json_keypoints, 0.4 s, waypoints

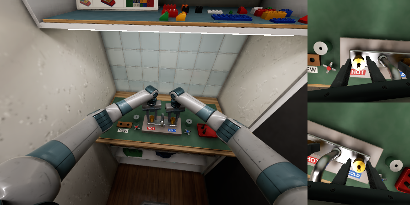R 698 -84 95, 0 0 -100, 20 -98 0, 46. L 700 75 95, 0 0 -100, 19 -98 0, 46. Base. Camera 140 8 821, 71 7 -70, 9 -100 0
{"right": {"points": [697.3, -84.6, 214.7, 691.3, -51.9, 94.7, 704.3, -116.9, 94.7]}, "left": {"points": [700.2, 75.5, 214.5, 706.6, 42.8, 94.6, 694.0, 107.4, 94.4]}, "base": [0.0, 0.0, 0.000]}

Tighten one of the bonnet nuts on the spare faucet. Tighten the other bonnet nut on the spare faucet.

{"right": {"points": [697.6, -85.5, 215.2, 665.4, -76.9, 95.3, 729.6, -93.2, 95.2]}, "left": {"points": [700.0, 73.7, 214.4, 731.7, 66.3, 94.3, 667.8, 82.3, 94.5]}, "base": [0.0, 0.1, 0.000]}
